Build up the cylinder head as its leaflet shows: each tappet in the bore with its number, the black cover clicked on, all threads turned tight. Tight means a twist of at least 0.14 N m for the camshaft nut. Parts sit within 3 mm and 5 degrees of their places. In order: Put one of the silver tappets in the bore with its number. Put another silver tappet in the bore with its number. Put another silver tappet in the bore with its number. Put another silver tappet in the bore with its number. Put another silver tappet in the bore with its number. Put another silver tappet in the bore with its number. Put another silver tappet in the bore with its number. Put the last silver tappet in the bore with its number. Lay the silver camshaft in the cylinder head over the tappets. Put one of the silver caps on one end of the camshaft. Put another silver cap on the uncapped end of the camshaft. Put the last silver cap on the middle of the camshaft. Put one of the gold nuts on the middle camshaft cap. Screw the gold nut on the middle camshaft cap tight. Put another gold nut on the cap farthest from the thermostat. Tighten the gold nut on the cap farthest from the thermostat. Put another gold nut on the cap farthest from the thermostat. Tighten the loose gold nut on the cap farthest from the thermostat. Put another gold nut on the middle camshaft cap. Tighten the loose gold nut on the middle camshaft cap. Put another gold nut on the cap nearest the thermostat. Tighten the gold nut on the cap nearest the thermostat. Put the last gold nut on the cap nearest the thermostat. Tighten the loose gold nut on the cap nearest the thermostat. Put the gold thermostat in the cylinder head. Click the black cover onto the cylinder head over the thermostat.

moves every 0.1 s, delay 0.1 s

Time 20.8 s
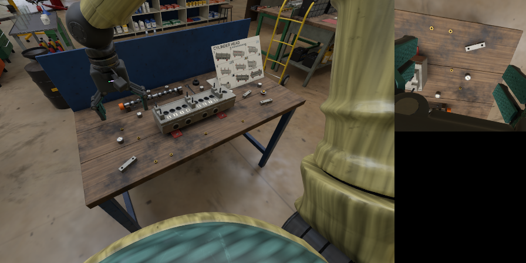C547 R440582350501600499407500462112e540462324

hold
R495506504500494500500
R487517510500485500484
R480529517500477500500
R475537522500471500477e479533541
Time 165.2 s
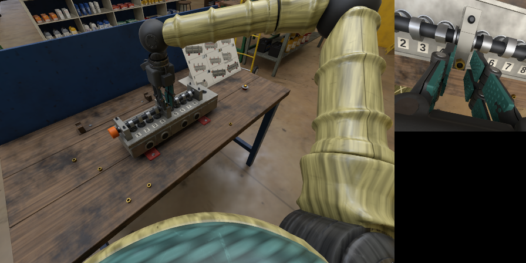C547 R466596381500600500577500563024e584521368

R500500500
hold
R500500500500500500476
hold
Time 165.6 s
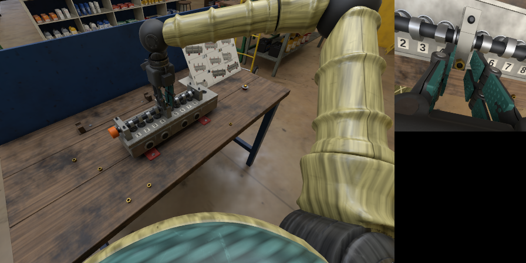C547 R466596381500600500577500563024e585521368

hold
hold
hold
hold
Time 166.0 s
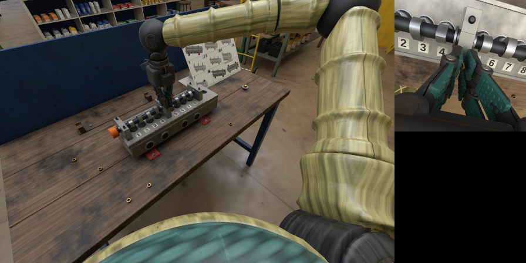C547 R466596381500600500577500563006e585521368

R499499500500505500500
R499499500500525500500
R500499500500544501500e498488495
R500499500500551501500
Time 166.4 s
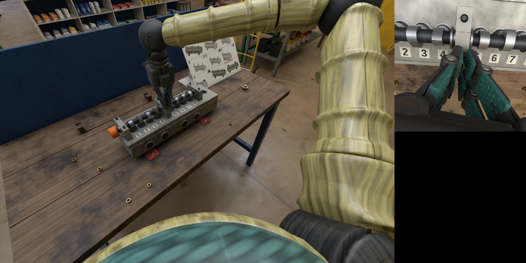C547 R466596381500600500591500542006e584519367

R500499500500552500500e496484493
R500499500500552500500
R499499500500552500500e495484493
R500499500500553500500
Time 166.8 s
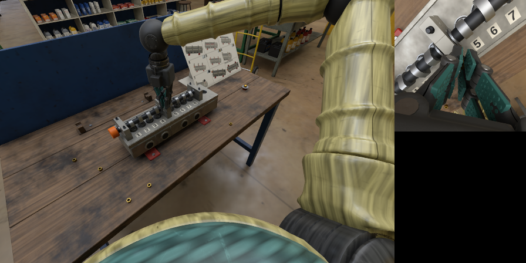C547 R466596381500600500594500465006e583512364

R500499500500553500500e494482491
R500499500500554500500
R500499500500553501500e492480490
R500499500500553500500
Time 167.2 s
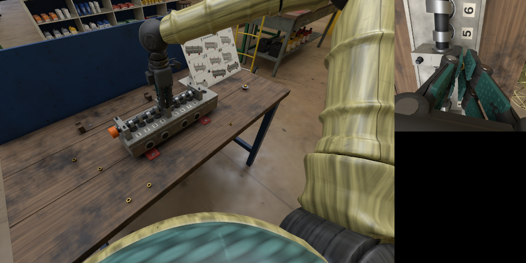C547 R466596381500600500539500408006e580504360

R500499500500554500500e490479488
R500499500500554501500
R500499500500555501500e488477485
R500499500500556500500
